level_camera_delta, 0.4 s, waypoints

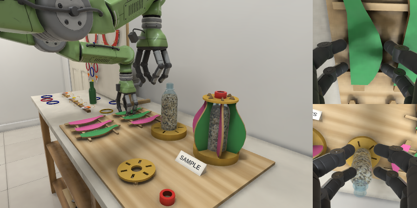R -14 94 636, 0 100 0, -79 0 61, 24, tips 18 -20 146, 18 20 146, -18 20 146, -18 -20 146. L -138 288 908, 0 100 0, 61 0 -79, 49, tips 18 33 146, 18 -32 147, -18 -32 147, -18 33 147. Base. Camera 1066, 0 27 96, 100 -1 0

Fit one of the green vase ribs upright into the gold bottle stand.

R500500500500500500489t500503500i500496500m500496500r500504500 L500504500500500500501t500500501i500500500m500500500r500500500 B500500500
